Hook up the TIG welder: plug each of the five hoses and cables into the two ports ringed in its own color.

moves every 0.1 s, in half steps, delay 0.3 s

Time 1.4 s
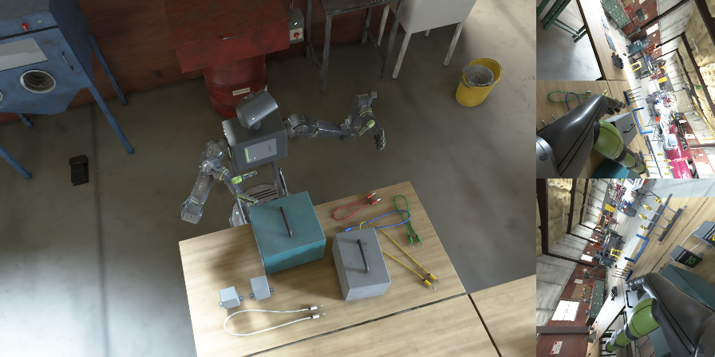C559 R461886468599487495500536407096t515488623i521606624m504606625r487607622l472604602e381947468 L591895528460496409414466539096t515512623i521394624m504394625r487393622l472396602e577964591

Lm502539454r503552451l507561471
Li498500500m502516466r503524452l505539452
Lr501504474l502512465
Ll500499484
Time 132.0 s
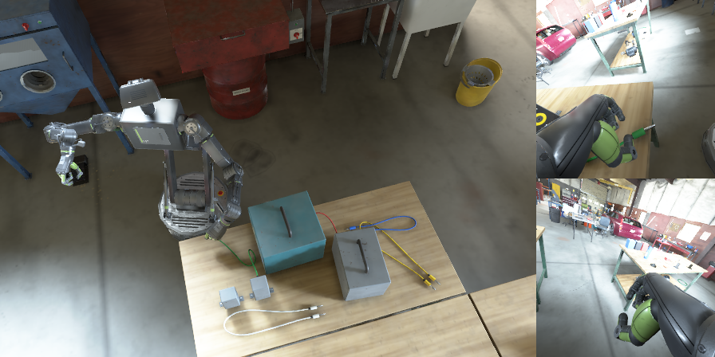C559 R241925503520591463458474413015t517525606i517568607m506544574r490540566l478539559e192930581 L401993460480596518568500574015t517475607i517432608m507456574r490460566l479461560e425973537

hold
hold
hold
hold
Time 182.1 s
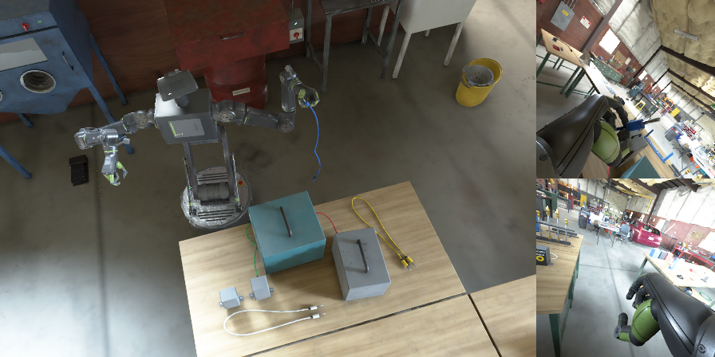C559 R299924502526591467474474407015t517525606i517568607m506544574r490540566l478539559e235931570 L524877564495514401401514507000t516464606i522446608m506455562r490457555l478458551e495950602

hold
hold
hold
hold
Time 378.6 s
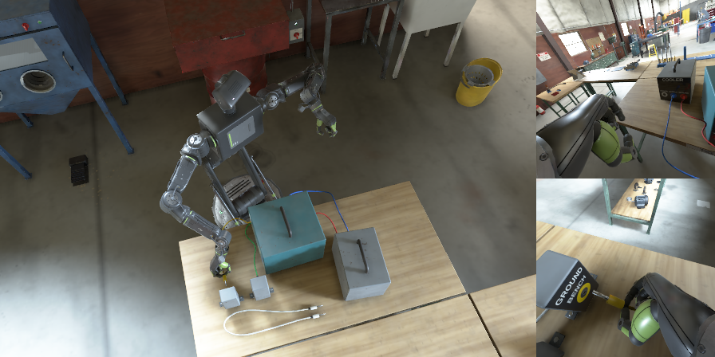C559 R418996406542582461409534476000t517535606i519553608m507546562r490543555l478542550e363918469 L546924557504591458417526549015t517474607i517432608m506457575r490460567l479461559e538919659

R509514485
R505506493
R500500498
R498498502
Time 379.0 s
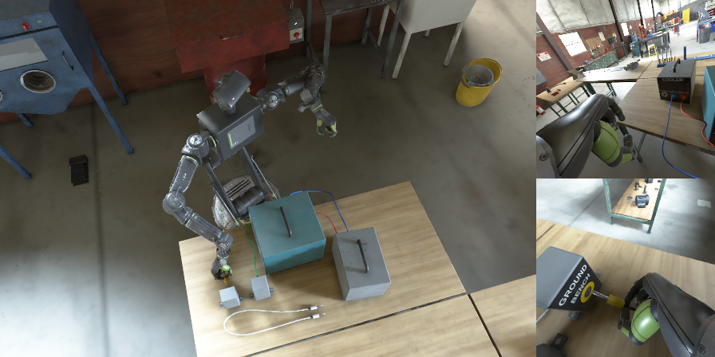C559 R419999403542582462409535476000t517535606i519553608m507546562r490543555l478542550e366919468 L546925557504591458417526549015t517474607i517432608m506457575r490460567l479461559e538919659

hold
hold
hold
R500498498
R501498494
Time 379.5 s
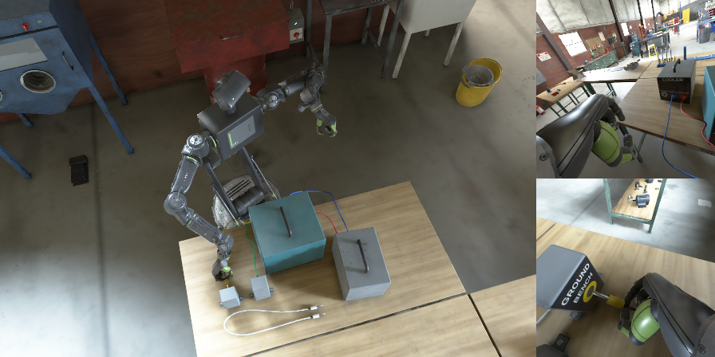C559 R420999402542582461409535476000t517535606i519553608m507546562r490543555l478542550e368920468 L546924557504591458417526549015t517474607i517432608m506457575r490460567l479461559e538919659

R501502494
R499508496
R498510498
R498508498
R498508498
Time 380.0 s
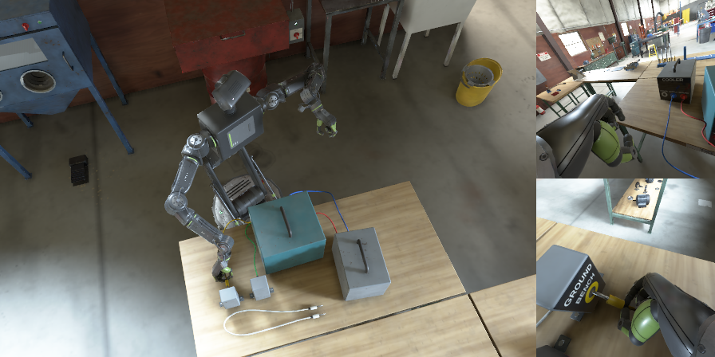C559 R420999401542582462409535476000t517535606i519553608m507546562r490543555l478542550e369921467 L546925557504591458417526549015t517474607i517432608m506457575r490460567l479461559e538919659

R498508498
R500502498
R501498496
R501496496
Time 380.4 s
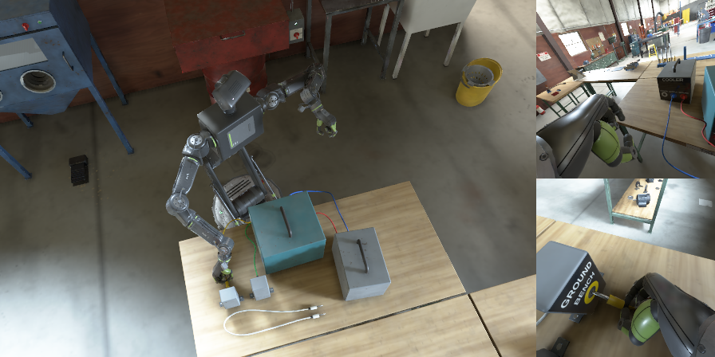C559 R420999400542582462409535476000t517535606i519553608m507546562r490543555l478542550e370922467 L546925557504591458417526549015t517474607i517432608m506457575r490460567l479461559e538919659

R500496498
hold
R498496500
hold
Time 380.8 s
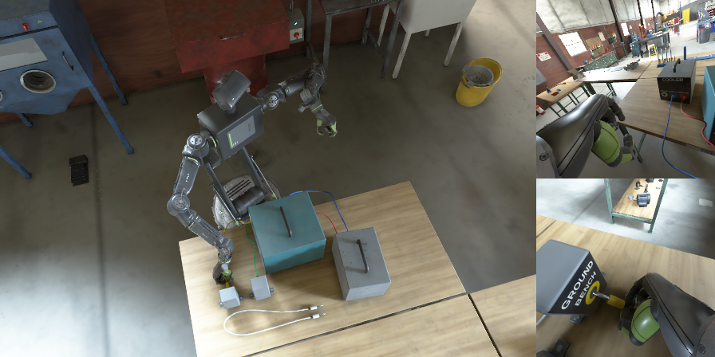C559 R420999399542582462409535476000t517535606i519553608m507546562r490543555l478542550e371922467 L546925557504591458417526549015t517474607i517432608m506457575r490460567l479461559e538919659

hold
hold
R500490500
R500480498
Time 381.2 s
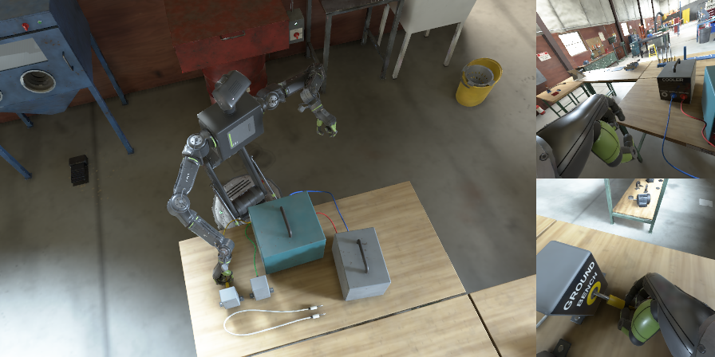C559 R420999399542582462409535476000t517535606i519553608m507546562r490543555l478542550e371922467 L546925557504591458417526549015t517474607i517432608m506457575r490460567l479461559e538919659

R500474498
R503474496t502511495i502489493m500499501
R503476494t503513494i503487492
R503478493t503515492i503485490
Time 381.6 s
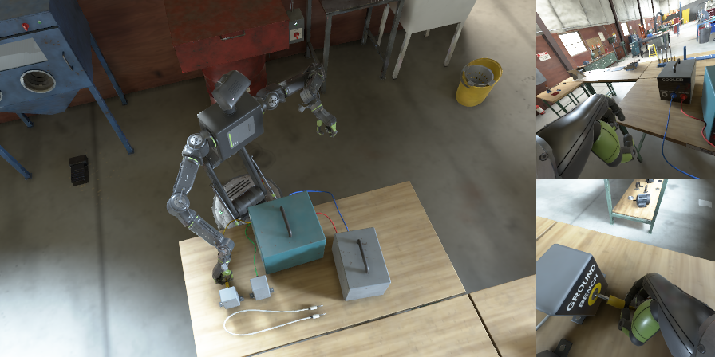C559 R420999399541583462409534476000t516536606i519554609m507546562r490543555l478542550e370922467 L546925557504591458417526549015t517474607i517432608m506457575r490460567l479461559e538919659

R503484494t503516491i503484488
R503490493498502500500t503518490i504482487
R502492490t503518489
R504492489
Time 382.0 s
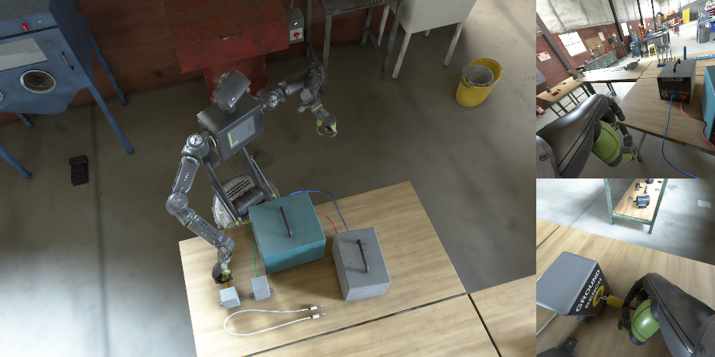C559 R421998398541583462409534476000t517536606i519554609m507545563r490543555l478542550e370920467 L546925557504591458417526549015t517474607i517432608m506457575r490460567l479461559e538919659

R504494489i504481486
R503496494
hold
hold
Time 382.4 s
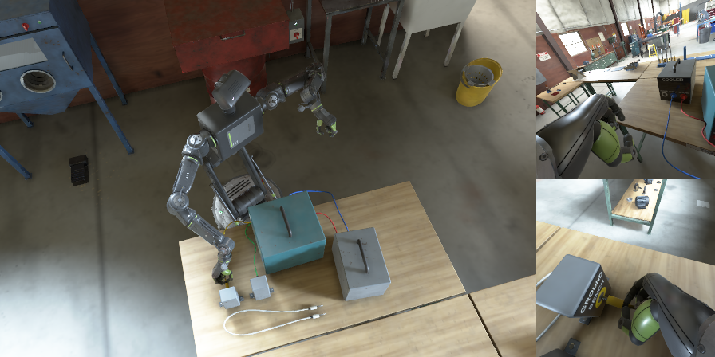C559 R421997397541583461409534477000t517537605i519554609m507545563r490543555l478542550e371920467 L546925557504591458417526549015t517474607i517432608m506457575r490460567l479461559e538919659

hold
hold
R500496500
R500496502
hold
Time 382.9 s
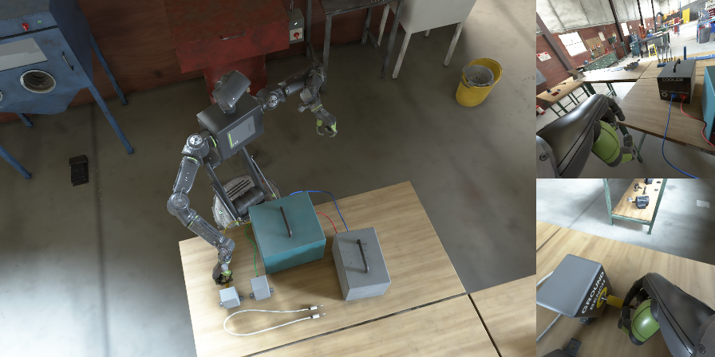C559 R421997397541583461409534477000t517537605i519554609m507545563r490543555l478542550e371920467 L546924557504591458417526549015t517474607i517432608m506457575r490460567l479461559e538919659

hold
R503494496
R506494491
R507492485
R508492481
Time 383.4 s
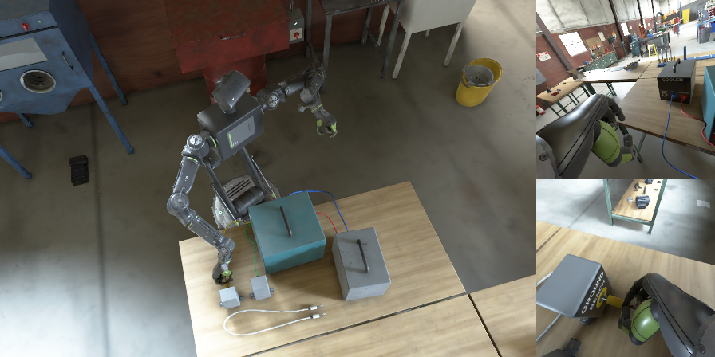C559 R421997397541582461409534477000t517537605i519554609m507545563r490543555l478542550e371920467 L546924557504591458417526549015t517474607i517432608m506457575r490460567l479461559e538919659

R510492479e519494495
R511492476
R511492472
R512492470
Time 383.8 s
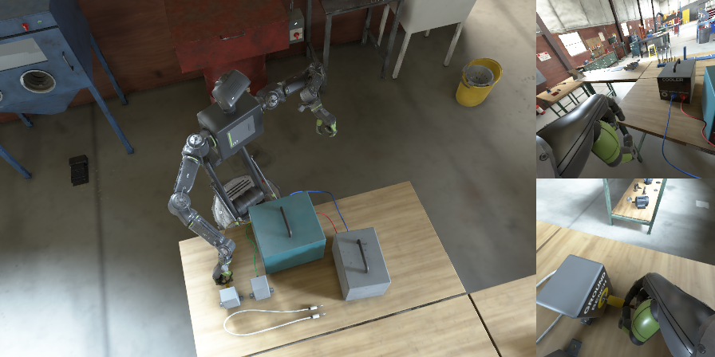C559 R421997396541583461409534477000t516538604i519554609m507545563r490543555l478542550e372921467 L546924558504591458417526549015t517474607i517432608m506457575r490460567l479461559e539919659

R512490478
R513488486
R511488486
R509488485
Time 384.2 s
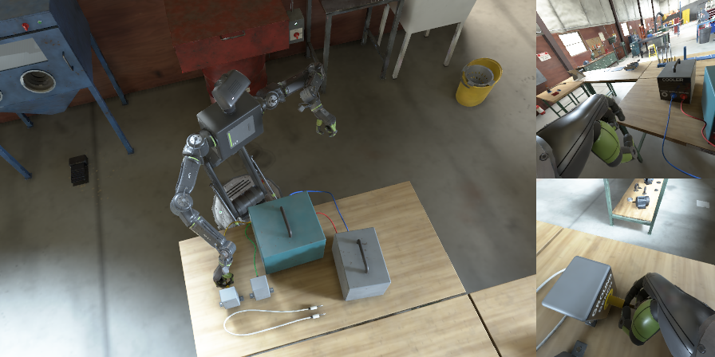C559 R422997394541583461409534478000t516538604i519555609m507545563r490543555l478542550e375921466 L546924558504591458417526549015t517474607i517432608m506457575r490460567l479461559e538919659

hold
hold
hold
R503492494
R497494504
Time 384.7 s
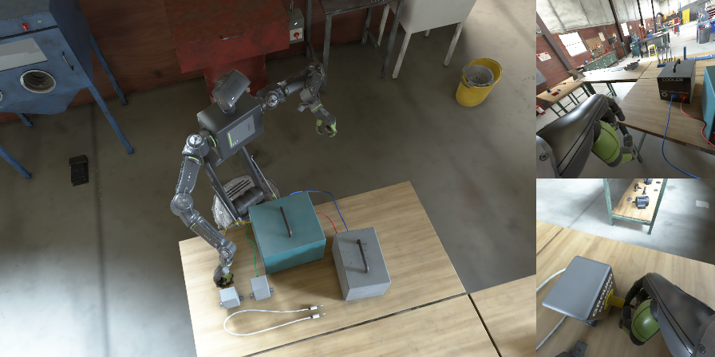C559 R422997394540583461409534478000t516538604i519555609m507545563r490543555l478542550e375921466 L546924558504591458417526549015t517474607i517432608m506457575r490460567l479461559e538919659

R495494507
R496494511
R496494509
R497496506
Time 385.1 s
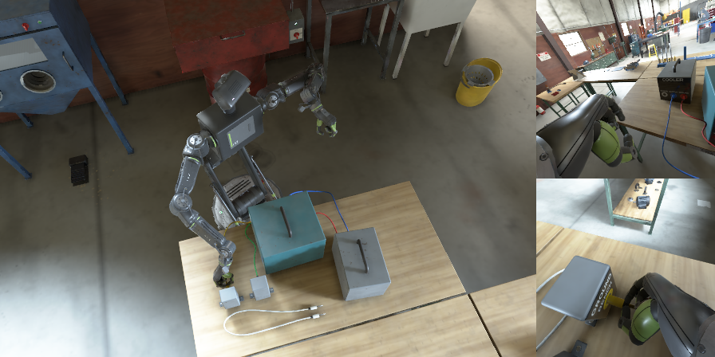C559 R422997394541582461409534477000t517538604i519554609m507545563r490543555l478542550e374920466 L546925557504591458417526549015t517474607i517432608m506457575r490460567l479461559e538919659

hold
hold
hold
Rt502516491i504481486l500500501
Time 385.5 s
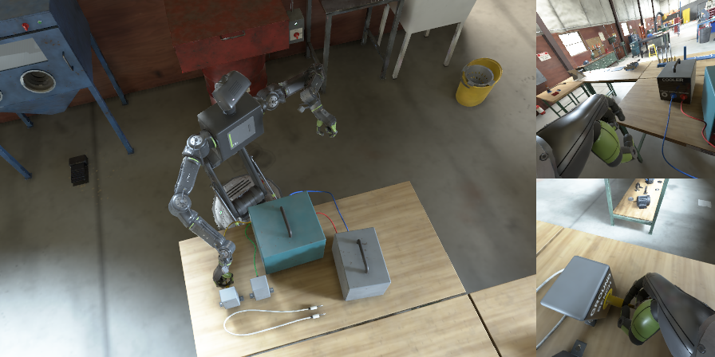C559 R422997394541582461409535477000t518538605i519554609m507545563r490543555l478542550e373920466 L546924557504591458417526549015t517474607i517432608m506457575r490460567l479461559e539919659

Rt501510495i502488491m499500502r500499502
Rt500499500i500502496m499499506r500499504l501498505
Rt499490502i498512498m500497508r500498508l501497506
Rt499489502i498513498m500499508r500499506l501498506
Rt499489503i498511501m500500503l500499504
Rt499496500i499504501m500501503r499500504
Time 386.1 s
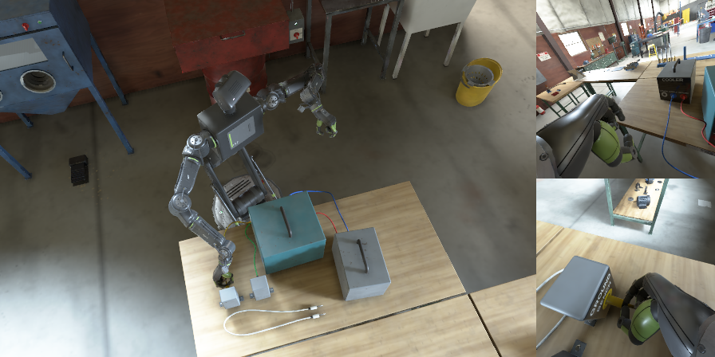C559 R422997394541582461409535476000t518537605i519556609m506544565r490542557l478541552e373920466 L546924557504591458417526549015t517474607i517432608m506457575r490460567l479461559e539919659

Rt500499499r499500505l500500502
Rr500499505
Rr500499504
hold
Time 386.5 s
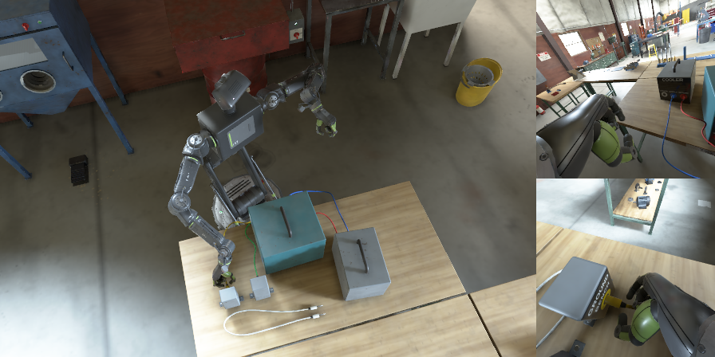C559 R421997395541582461409534477016t517525608i517569608m506543572r490541564l478539559e372920466 L546925557504591458417526549015t517474607i517432608m506457575r490460567l479461559e538919659

Rr500500501
Rm500500501
R498496502r500500499
R495484507r500500498
R488468512m499501501r500500499
R474446518r500500499
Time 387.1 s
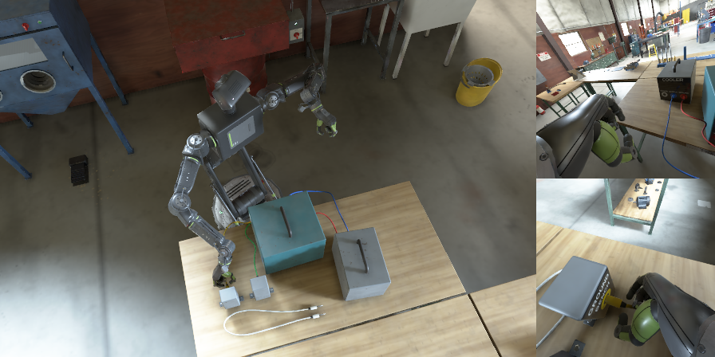C559 R422997395541582461409534477015t517526606i517569608m506543574r490540569l478539560e373920466 L546925557504591458417526549015t517474607i517432608m506457575r490460567l479461559e538919659

R459428523502498500500m500500499r500500499
R443430520511496508500e452470516
R433438510519496518500r500501499e471468513
R427450501522494522500
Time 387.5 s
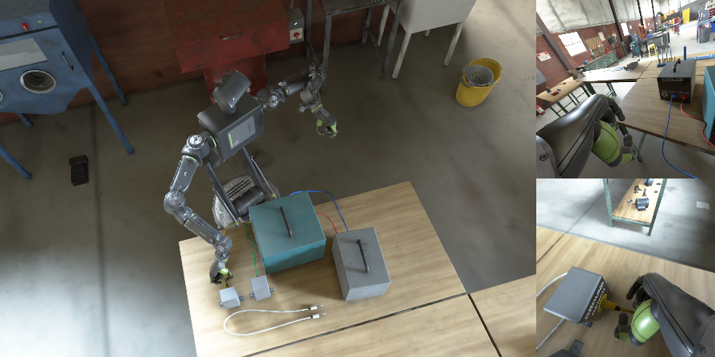C559 R418988398541582461409534476015t517526606i517569608m506544575r490540568l478539560e367917468 L546925557504591458417526549015t517474607i517432608m506457575r490460567l479461559e538919659

R421458498524492523500
R417460497524492523500
R415460496524494523500
R415462498522494522500
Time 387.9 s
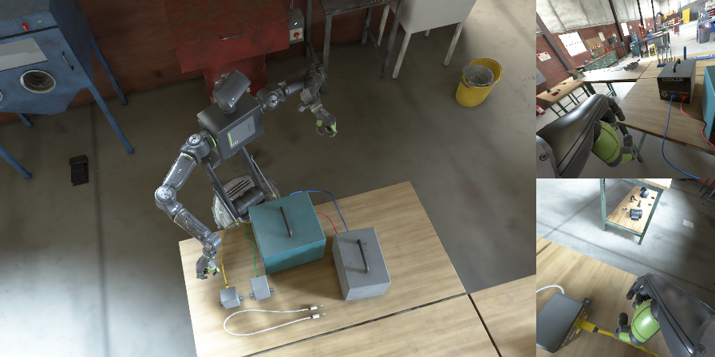C559 R402977400531591474406525476015t517526606i517569608m506543574r490540566l478539560e359911471 L546925557504591458417526549015t517474607i517432608m506457575r490460567l479461559e539920659

R415464496522494522500
R415464496522494522500
R420464495522492522500
R429468497521494520500
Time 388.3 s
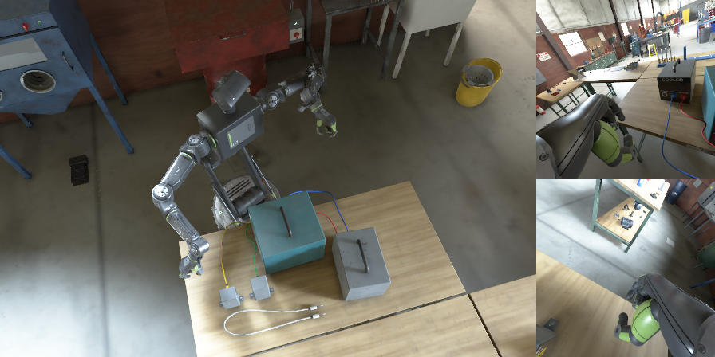C559 R384969399517598492404514475015t517526606i517569608m506543574r490540566l478539560e356909472 L546924557504591458417526549015t517474607i517432608m506457575r490460567l479461559e539920659

R441474499515496517500
R457480500510496512500e509490496
R471486501508496510500
R486490501
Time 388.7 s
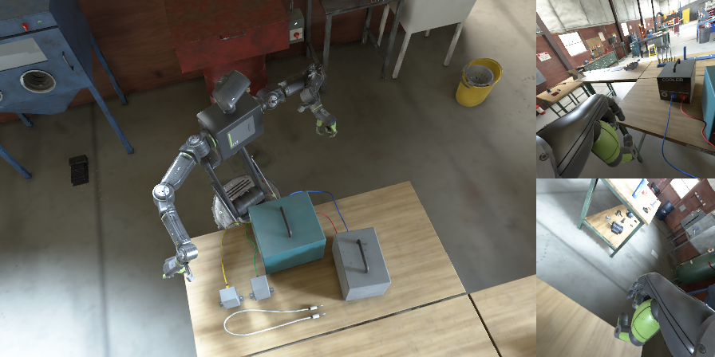C559 R367962398502600509404504472015t517526606i517569608m506543574r490540566l478539560e357908471 L546924557504591458417526549015t517474607i517432608m506457575r490460567l479461559e539920659

hold
hold
hold
B501497503
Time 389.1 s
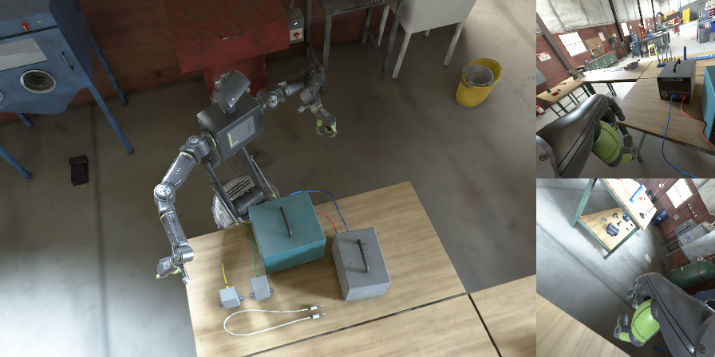C559 R361960398496599514405500470015t517526606i517569608m506543574r490540566l478539560e359906471 L546924557504591458417526549015t517474607i517432608m506457575r490460567l479461559e539920658

B503488514
B506476529
B510465543
B513455554
B516449561
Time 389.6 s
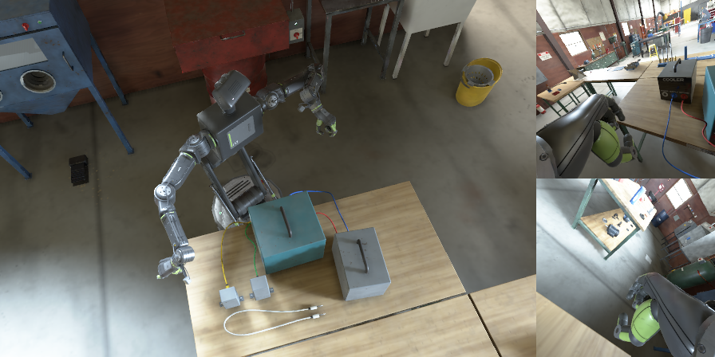C559 R363960397496599513405500469015t517526606i517569608m506543574r490540566l478539560e359906468 L546925558504591458416526548015t517474607i517432608m506457575r490460567l479461559e536920659

B517446566
B517447565
B515449562
B513456554
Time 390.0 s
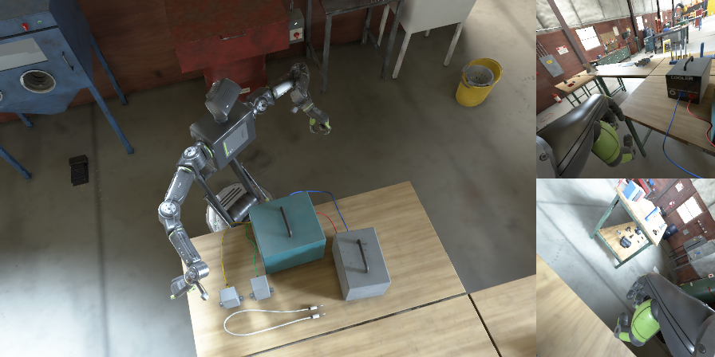C559 R383960373494599513411500454015t517526606i517569608m506543574r490540566l478539560e368907444 L538924561511591459410526534015t517474607i517432608m506457575r490460567l479461559e513919659

B510466543
B507477529
B503488515
hold
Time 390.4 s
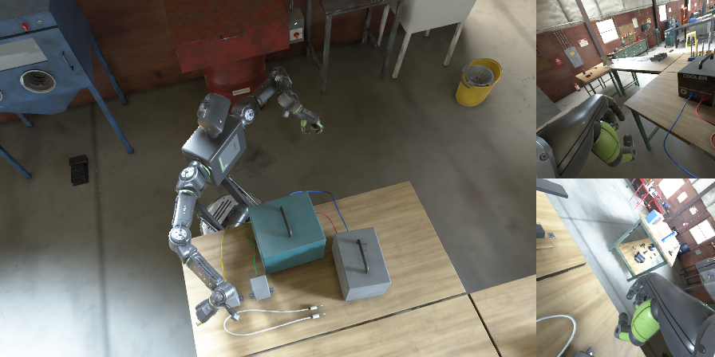C559 R411961348491599512421500439015t517526606i517569608m506543574r490540566l478539560e384906416 L529924561518591462405526517015t517474607i517432608m506457575r490460567l479461559e487920655

hold
hold
hold
hold
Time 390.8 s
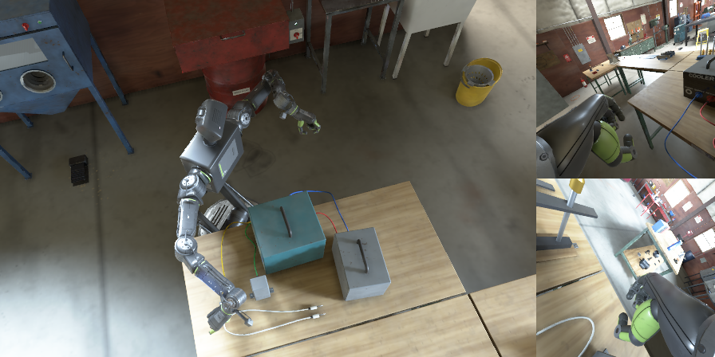C559 R421961343491599511425500434015t517526606i517569608m506543574r490540566l478539560e389906409 L527924562520591463404526511015t517474607i517432608m506457575r490460567l479461559e479921652

hold
hold
hold
hold
